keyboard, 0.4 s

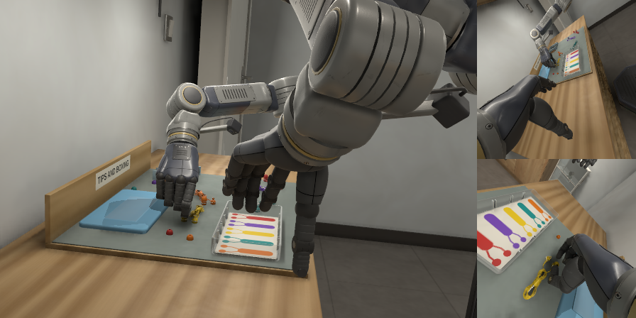R -80 292 823, 0 100 -4, 6 -4 -100, 8, tips 18 30 106, 18 63 108, 7 44 73, -10 41 65, -21 39 59. L 55 168 455, -6 98 19, 30 20 -93, 96, tips 15 12 123, 21 -106 124, 4 -106 125, -13 -107 122, -28 -104 102. Base. Camera 313, 2 21 98, 100 -8 0

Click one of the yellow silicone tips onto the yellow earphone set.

R> a6 r10 w1 x1 middle 1 0 1
